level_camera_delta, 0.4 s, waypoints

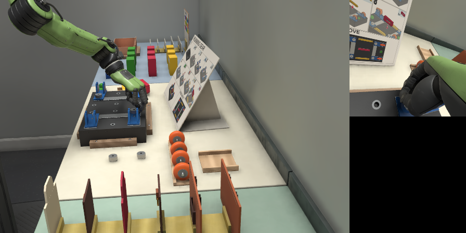R -145 484 1209, 3 100 0, 85 -3 -53, 0, tips 24 50 117, 23 61 125, 6 62 125, -10 41 60. Base. Camera 566, -1 39 92, 100 3 0

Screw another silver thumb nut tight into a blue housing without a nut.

R494501497499500500545t486460507i500509500m500508500r500499506 B500500500
